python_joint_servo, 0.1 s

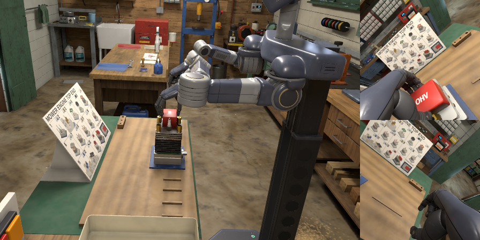R joints 93 79 -78 121 71 -73 25, 408 -343 225, 0 0 -100, 100 1 0, 24, tips 15 19 124, 15 74 125, 6 43 74, -9 41 66, -22 39 59. L joints 7 93 -90 102 56 -93 92, 446 -45 217, 0 2 -100, -100 3 0, 53, tips 15 -9 124, 22 -77 126, 4 -78 125, -12 -78 121, -27 -73 109. Torso joints 641. Base. Camera 456 1158 722, -4 -91 -41, -100 2 6
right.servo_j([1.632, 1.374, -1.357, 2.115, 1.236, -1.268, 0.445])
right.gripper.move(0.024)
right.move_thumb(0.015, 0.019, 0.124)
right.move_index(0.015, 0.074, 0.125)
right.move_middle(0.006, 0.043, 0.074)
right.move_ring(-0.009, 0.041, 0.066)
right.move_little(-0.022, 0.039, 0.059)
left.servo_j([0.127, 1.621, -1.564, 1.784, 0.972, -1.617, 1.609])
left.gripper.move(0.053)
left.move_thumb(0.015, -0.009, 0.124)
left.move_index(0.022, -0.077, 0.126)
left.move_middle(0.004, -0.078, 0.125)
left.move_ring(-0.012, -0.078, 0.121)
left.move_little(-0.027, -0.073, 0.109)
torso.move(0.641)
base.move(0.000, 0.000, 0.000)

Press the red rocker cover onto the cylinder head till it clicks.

right.servo_j([1.631, 1.374, -1.357, 2.114, 1.237, -1.268, 0.445])
right.move_thumb(0.015, 0.020, 0.124)
right.move_index(0.015, 0.073, 0.125)
right.move_middle(0.006, 0.044, 0.074)
right.move_little(-0.021, 0.039, 0.059)
left.servo_j([0.128, 1.610, -1.574, 1.785, 0.960, -1.611, 1.614])
left.gripper.move(0.038)
left.move_thumb(0.016, -0.043, 0.117)
left.move_index(0.020, -0.057, 0.121)
left.move_middle(0.004, -0.069, 0.123)
left.move_ring(-0.012, -0.074, 0.121)
